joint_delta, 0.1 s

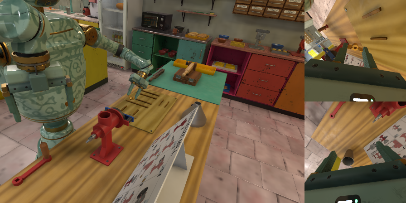R joints 136 58 -113 112 -104 114 -137, 410 -287 340, 0 0 -100, 50 87 0, 110. L joints 5 66 -13 112 133 -82 0, 351 267 109, 0 -75 -66, 64 51 -58, 41. Torso joints 372. Base. Camera 799 -523 622, -32 80 -51, 90 43 10

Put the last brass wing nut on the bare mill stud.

L517465476499523527543490 B500500500
